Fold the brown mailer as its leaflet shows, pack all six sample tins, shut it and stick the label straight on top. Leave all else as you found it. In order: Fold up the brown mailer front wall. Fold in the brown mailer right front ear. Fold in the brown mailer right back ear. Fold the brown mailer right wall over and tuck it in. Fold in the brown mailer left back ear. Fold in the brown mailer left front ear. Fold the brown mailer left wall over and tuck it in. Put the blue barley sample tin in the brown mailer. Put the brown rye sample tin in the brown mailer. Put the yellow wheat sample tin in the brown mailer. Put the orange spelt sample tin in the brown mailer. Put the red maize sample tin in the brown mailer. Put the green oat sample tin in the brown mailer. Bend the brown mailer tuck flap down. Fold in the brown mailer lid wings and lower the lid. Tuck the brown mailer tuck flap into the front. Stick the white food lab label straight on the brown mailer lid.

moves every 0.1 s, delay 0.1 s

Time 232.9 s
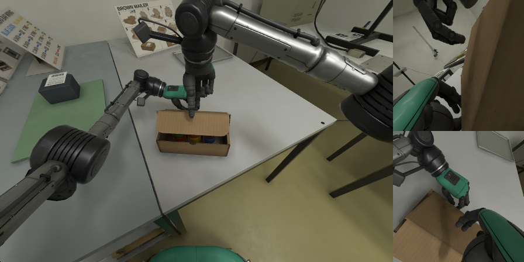C550 R498569331497593464507536593072t515503624i524590626m506591626r490540566l479539559e574534293 L496600362550587496413550506009t515465624i524441626m506441625r490460566l479461560e440562288 E500534

R501505499 L503499498i500499500
hold
hold
R500500499502500500500t500504500i500499500m500497500
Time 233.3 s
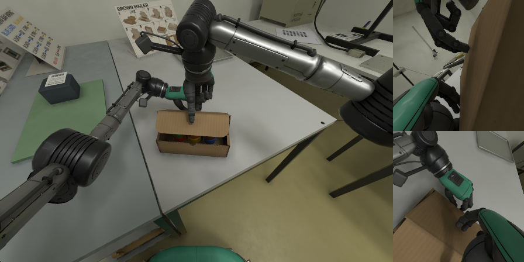C550 R498572331497594466507534594072t515503624i524590626m506591626r490540566l479539559e574536292 L497600361549587496413550506009t515466624i523441625m506441625r490460566l479461560e440564287 E500534

R500501499505500500500t500509500i500493500m500492500
R500503499509500500500t500513500i500490500m500488500
R500504498512500499500t500511500i500490500m500489500
R500504499513500499500t500499500i500496500m500495500
